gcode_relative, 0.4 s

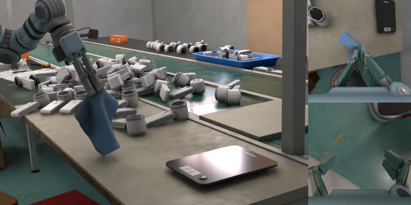R 429 -355 863, 0 0 -100, 0 100 0, 120. L 397 340 935, 46 -2 -89, 58 -75 32, 4. Camera 908 -738 1163, -30 93 -23, 95 29 -6

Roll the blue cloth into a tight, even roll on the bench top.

T2 G91 G1 X-1.2 Y-4.9 Z-0.4 A1.5 B-1.5 C0.1 S0.0
